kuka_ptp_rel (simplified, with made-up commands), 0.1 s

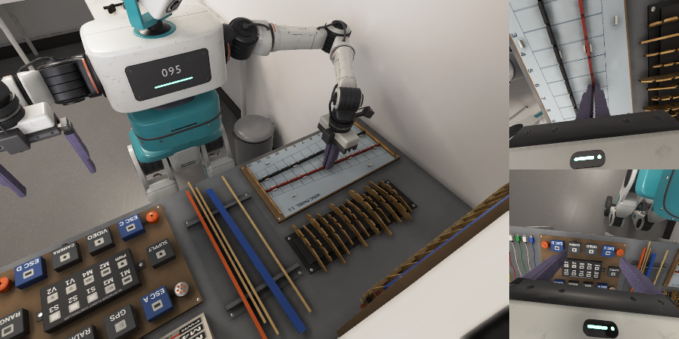R joints 116 78 -77 131 -59 114 -120, 270 -316 1052, 0 0 -100, 0 100 0, 128. L joints 59 79 -66 115 -98 86 123, 377 390 827, 1 1 -100, 100 -2 1, 5. Torso joints 314. Base. Camera 799 -117 1535, -56 30 -77, 47 88 1

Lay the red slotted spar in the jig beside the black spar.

L: GRIP(20.3)
